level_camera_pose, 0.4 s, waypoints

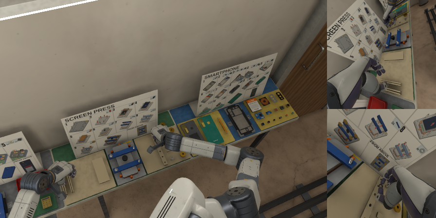R 80 1369 635, -2 100 3, -46 -3 89, 3, tips 18 33 107, 19 58 108, 7 45 64, -10 42 57, -22 42 52. L -294 1286 407, 0 100 0, -52 0 -85, 26, tips 15 -26 124, 24 -68 125, 7 -67 125, -10 -41 66, -21 -39 59. Base. Camera 1404, 7 86 51, 100 -8 0
R520842409498600503454497589003t500500500i500500500m500500500r500500500l500500500 L427821352500600500448500415026t500500500i500500500m500500500r500500500l500500500 B500500500

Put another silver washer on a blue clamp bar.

R499836400499600503456497590000t500503498i501495498l501499501
